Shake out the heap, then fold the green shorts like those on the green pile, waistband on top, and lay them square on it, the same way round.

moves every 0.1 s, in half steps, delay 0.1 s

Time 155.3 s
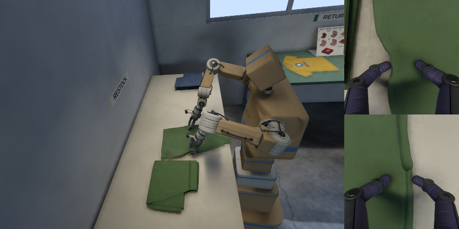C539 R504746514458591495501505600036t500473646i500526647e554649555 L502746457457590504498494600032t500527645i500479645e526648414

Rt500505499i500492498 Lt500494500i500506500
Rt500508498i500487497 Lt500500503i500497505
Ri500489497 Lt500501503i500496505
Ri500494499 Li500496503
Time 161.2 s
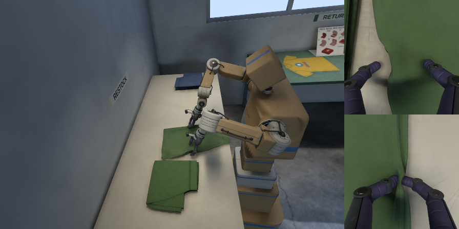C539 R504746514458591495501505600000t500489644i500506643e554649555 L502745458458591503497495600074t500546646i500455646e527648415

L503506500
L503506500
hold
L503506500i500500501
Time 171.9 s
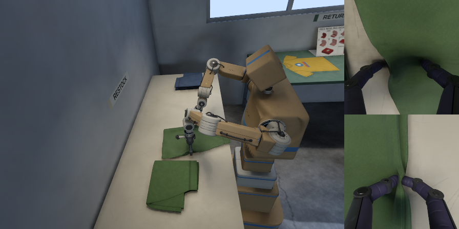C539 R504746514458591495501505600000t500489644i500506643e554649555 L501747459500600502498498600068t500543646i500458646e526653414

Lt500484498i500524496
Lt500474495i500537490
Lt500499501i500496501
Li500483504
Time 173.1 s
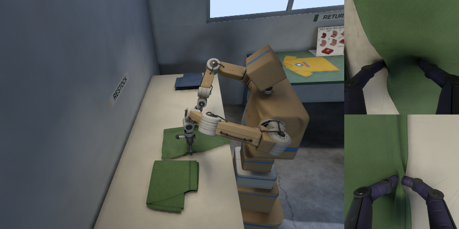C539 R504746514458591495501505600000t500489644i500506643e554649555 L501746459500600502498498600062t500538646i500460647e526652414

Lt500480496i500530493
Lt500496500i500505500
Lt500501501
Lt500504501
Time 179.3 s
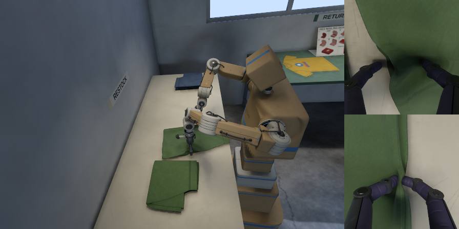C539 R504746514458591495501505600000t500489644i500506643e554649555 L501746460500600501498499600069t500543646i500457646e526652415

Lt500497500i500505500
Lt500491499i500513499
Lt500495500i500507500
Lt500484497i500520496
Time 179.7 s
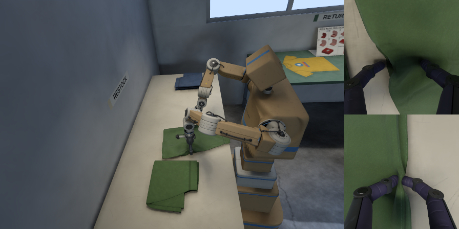C539 R504746514458591495501506600000t500489644i500506643e554649555 L501746460500600501498499600058t500539646i500465646e526652415

Lt500498500i500497500
Li500494501
hold
Lt500504501
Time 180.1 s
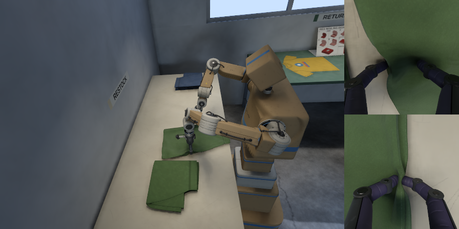C539 R504746514458591495501505600000t500489644i500506643e554649555 L501746459500600501498499600052t500535645i500466646e526652415

hold
Lt500501501i500501500
Lt500498500i500505499
Lt500493499i500512498
Lt500495500i500507499
Lt500486497i500518496
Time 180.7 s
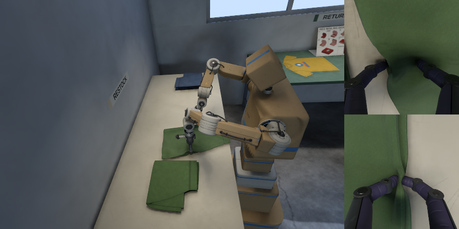C539 R504746514458591495501505600000t500489644i500506643e554649555 L501746460500600501498499600049t500534645i500469646e526652415

Lt500496500i500504500
Lt500488498i500515497
Lt500485496i500519494
Lt500488498i500512497
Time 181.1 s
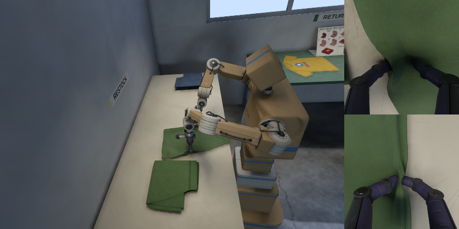C539 R504746514458591495501506600000t500489644i500506643e554649555 L501747460500600501498499600031t500528645i500480644e526652415

Li500504500
Lt500499502i500497503
Lt500500502i500496503
Lt500504502i500492503
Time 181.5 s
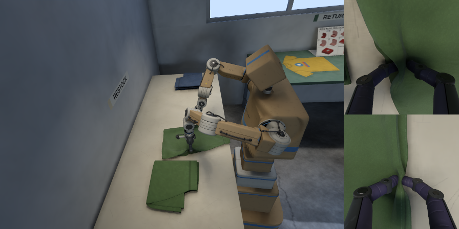C539 R504746514458591495501506600000t500489644i500506643e554649555 L501747459500600501498499600009t500517644i500491643e526653415

Lt500507502i500488503
Lt500508502i500488503
Lt500508502
Lt500508502i500494501
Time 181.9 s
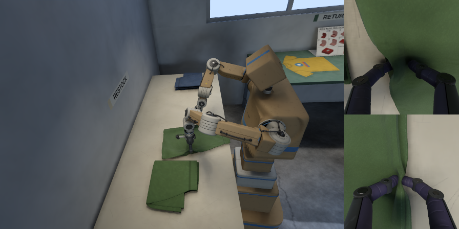C539 R504746514458591495501505600000t500489644i500506643e554649555 L501746459500600501498499600024t500520645i500480646e526652415

Lt500508502
Lt500506502i500498500
Lt500500501i500505499
Lt500493499i500514496
Lt500487496i500522492
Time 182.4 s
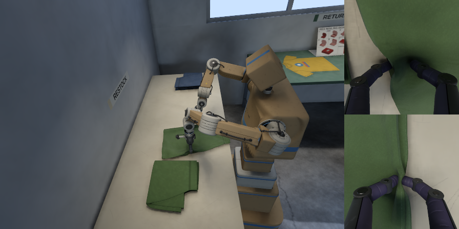C539 R504746514458591495501505600000t500489644i500506643e554649555 L501746459500600501498499600028t500522645i500477646e526652415

Lt500487496i500520493
Lt500493498i500508498
Lt500497500i500500502
Lt500499501i500498502
Lt500500501i500497502
Lt500500501i500496502
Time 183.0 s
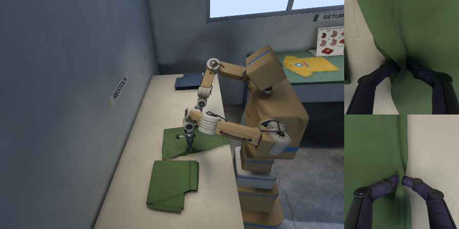C539 R504746514458591495501506600000t500489644i500506643e554649555 L501747460500600501498499600005t500514644i500492643e526652415

Lt500501501
hold
Li500498501
hold
L502498497t500504501i500496501
L502494497t500513502i500487502
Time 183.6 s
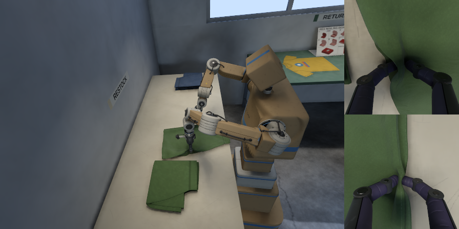C539 R504746514458591495501506600000t500489644i500506643e554649555 L501746459500600501498499600010t500514645i500488645e526652415

L502492497t500521501i500478501
L503490500t500520501i500478501
L503488500t500516500i500485500
L503488500t500508500
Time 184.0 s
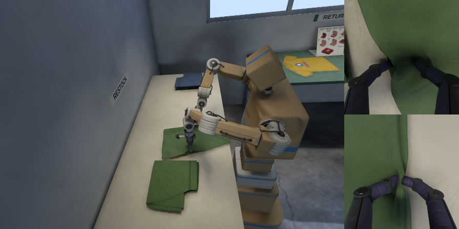C539 R504746514458591495501505600000t500489644i500506643e554649555 L501745459500600501498499600047t500533646i500469647e526652415

L503488500t500502500
L503484500t500498500
L503480500t500498500
L502474497
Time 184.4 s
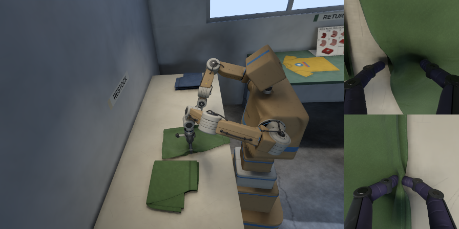C539 R504746514458591495501505600000t500489644i500506643e554649555 L501743459500600501498499600061t500540646i500463647e526650415

L502476497500490500500
L503486500500476500500
L503494502500466500500
L502496501498462499500
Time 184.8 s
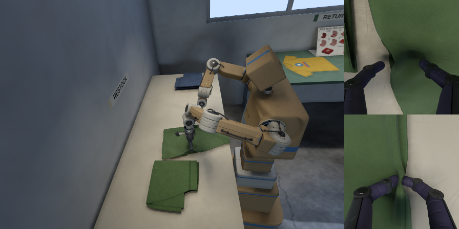C539 R504746514458591495501505600000t500489644i500506643e554649555 L501739459500600501489499599060t500539646i500462647e527648414

L503496502500462500500
L504496501500464500500
L503496500500464500500
L503496500500462500500
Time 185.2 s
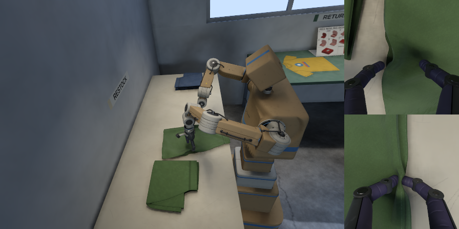C539 R504746514458591495501505600000t500489644i500506643e554649555 L502739460500600500462500593060t500539646i500462647e526650415

L503498500500464500500
L503498500500462500500
L503498500500464500500e502500507
L504498498500464500500
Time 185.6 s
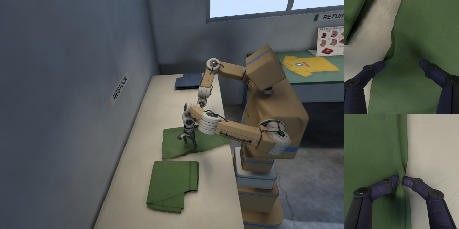C539 R504746514458591495501505600000t500489644i500506643e554649555 L501738460500600500438500578060t500539646i500462647e526651415

L504498498500464500500e502500507
L502498497500462500500
L501500498500462500500
L501502498500464500500
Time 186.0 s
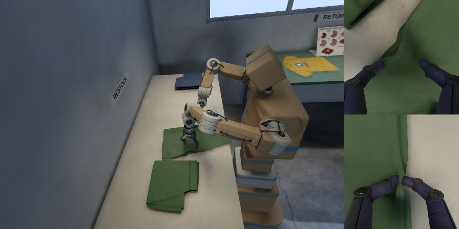C539 R504746514458591495501505600000t500489644i500506643e554649555 L502739460500600500419500558060t500539646i500462647e526651415

L503502500500464500500e502500507
L504502498500464500500
L504502498500464500500
L502504497500462500500
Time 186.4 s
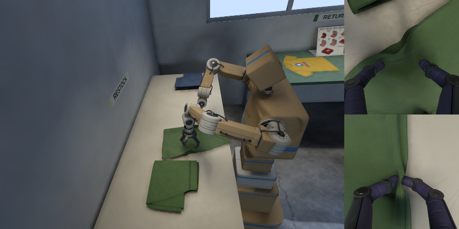C539 R504746514458591495501505600000t500489644i500506643e554649555 L502740460500600500406500534060t500539646i500462647e526651415

L502506497500464500500
L503506500500464500500e501504506
L503508500500472500500
L503514500
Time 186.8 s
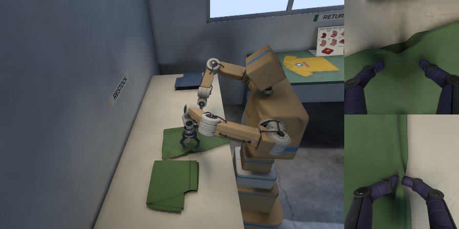C539 R504746514458591495501505600000t500489644i500506643e554649555 L502741460500600500400500506060t500539646i500462647e526653415

L502518497
L502516497
L503512500
L503510500
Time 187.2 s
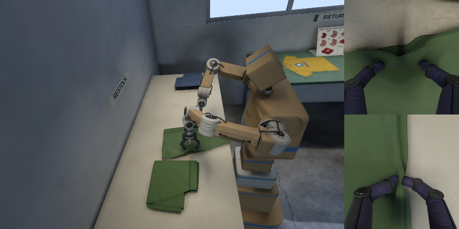C539 R504746514458591495501505600000t500489644i500506643e554649555 L502745460500600500400500501060t500539646i500462647e525655416

L501508498
L501508498
hold
hold
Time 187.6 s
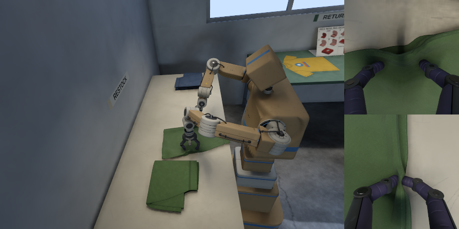C539 R504746514458591495501505600000t500489644i500506643e554649555 L502746460500600500400500501060t500538646i500462646e525656416

Lt500499500i500502500
Lt500492499i500512499
Lt500485498i500522496
Lt500481496i500527494
Lt500486497i500519496
L505504497t500492499i500508499
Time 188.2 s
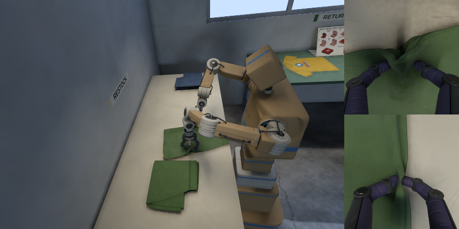C539 R504746514458591495501506600000t500489644i500506643e554649555 L501747461500600500400500501032t500526644i500478643e525656416

Lt500497501i500501502
Lt500499502i500498503
Lt500500502i500497502
Lt500501502i500496502
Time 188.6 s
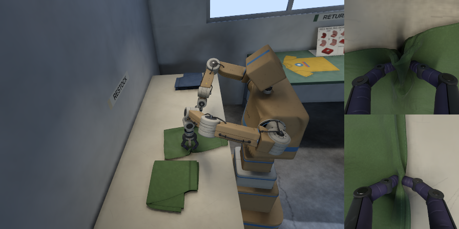C539 R504746514458591495501505600000t500489644i500506643e554649555 L501747461500600500400500501020t500521644i500484644e525656416

Lt500506501i500491502
Lt500511501i500486502
Lt500512501i500486502
Lt500512502i500486502
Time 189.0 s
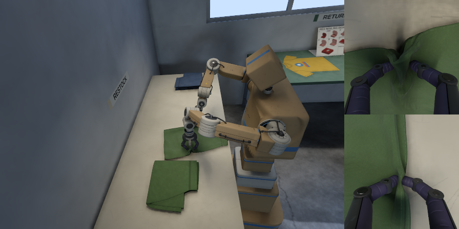C539 R504746514458591495501505600000t500489644i500506643e554649555 L501746461500600500400500501029t500524645i500479645e525656416

Lt500510502i500487502
Li500488502
Lt500505501i500492502
Lt500498500i500503501
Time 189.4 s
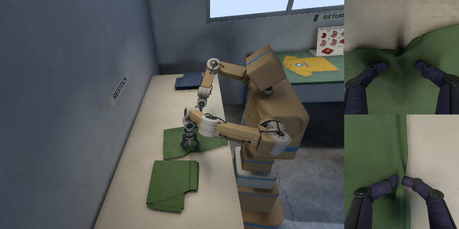C539 R504746514458591495501505600000t500489644i500506643e554649555 L502746461500600500400500501047t500533646i500469646e525656416

Lt500491498i500512498
Lt500486497i500520495
Lt500487497
Lt500491499i500511498
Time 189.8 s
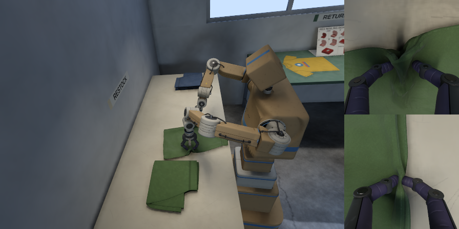C539 R504746514458591495501505600000t500489644i500506643e554649555 L501747461500600500400500501025t500523644i500482643e525656416

Lt500496501i500503501
Lt500499501i500499502
Lt500500501i500498502
Lt500501501i500497502
Lt500504501i500493502
Lt500507502i500489503
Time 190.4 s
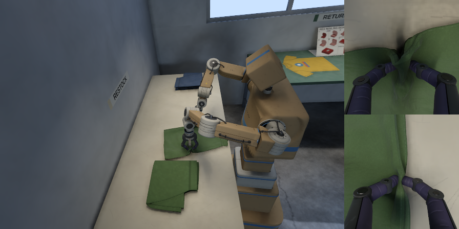C539 R504746514458591495501505600000t500489644i500506643e554649555 L501747461500600500400500501019t500520644i500485644e525656416

Lt500508502i500489502
Lt500508502i500489502
Lt500508502i500489502
Lt500507502i500490502
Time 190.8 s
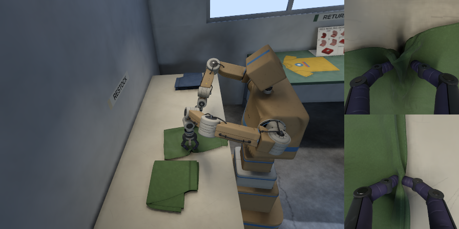C539 R504746514458591495501505600000t500489644i500506643e554649555 L502746461500600500400500501030t500524645i500478645e525656416

Lt500505502i500493503
Lt500499500i500503500
Lt500491498i500513497
Lt500485495i500521493
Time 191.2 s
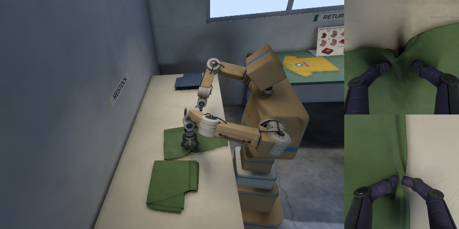C539 R504746514458591495501505600000t500489644i500506643e554649555 L502746461500600500400500501034t500526645i500476645e525656416

Lt500487496
Lt500490498i500513497
Lt500496500i500504500
Lt500498501i500502501
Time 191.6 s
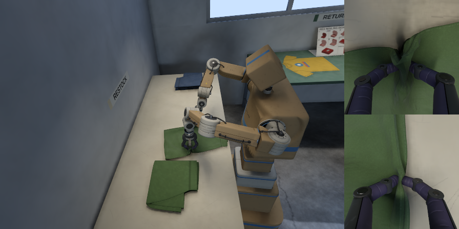C539 R504746514458591495501506600000t500489644i500506643e554649555 L501747461500600500400500501009t500515643i500489642e525657416

Lt500503502i500496502
Lt500507502i500491503
Lt500508502i500490503
Lt500508503i500490503
Li500493503
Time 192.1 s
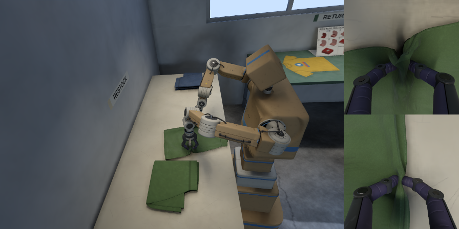C539 R504746514458591495501505600000t500489644i500506643e554649555 L502747461500600500400500501017t500518644i500484644e525656416

Lt500501501i500500501
Lt500495499i500509498
Lt500490497i500516495
hold
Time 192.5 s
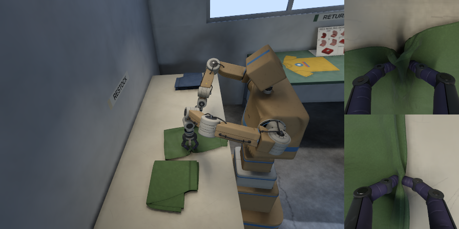C539 R504746514458591495501505600000t500489644i500506643e554649555 L501746461500600500400500501018t500518645i500484645e525656416

Lt500490497i500515495
Lt500494498i500509497
Lt500492498i500511496
Lt500493498i500510496
Lt500487495i500518491
Lt500485494i500521490
Lt500477488i500532480
Lt500475486i500534477
